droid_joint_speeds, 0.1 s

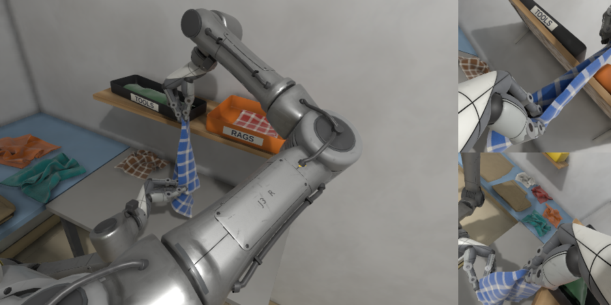R joints 91 45 -54 95 115 -84 -27, 601 -35 425, 2 -14 -99, -18 97 -14, 0, tips 17 44 135, 27 53 135, 6 53 136, -11 51 131. L joints 11 2 -55 108 -63 -65 151, 552 -67 224, 78 -61 -9, -62 -79 0, 0, tips 17 -39 135, 25 -53 135, 7 -55 135, -12 -59 131. Torso joints 761. Base. Camera 62 -352 752, 78 25 -57, 38 -91 13

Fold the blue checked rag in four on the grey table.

[0.00, 0.00, 0.00, 0.00, 0.00, 0.00, 0.00, 1.00, 0.000, 0.000, 0.000, 0.000, 0.000, 0.000, 0.000, 0.000, 0.000, 0.000, 0.000, 0.000, 0.00, 0.00, 0.00, 0.00, 0.00, 0.00, 0.00, 1.00, 0.000, 0.000, 0.000, 0.000, 0.000, 0.000, 0.000, 0.000, 0.000, 0.000, 0.013, 0.000, 0.000, 0.000, 0.000, 0.00]
